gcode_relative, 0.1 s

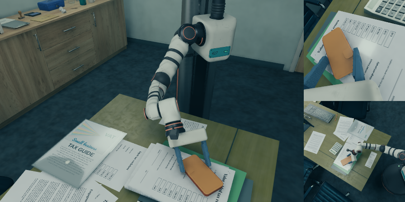R 619 -397 49, 74 -2 -67, -5 -100 -3, 81. Camera 1079 -626 683, -79 22 -58, 28 96 -3

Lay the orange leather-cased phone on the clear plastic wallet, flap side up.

G91 G1 X-6.2 Y0.6 Z-0.1 A0.1 B0.0 C-3.8 S68.0
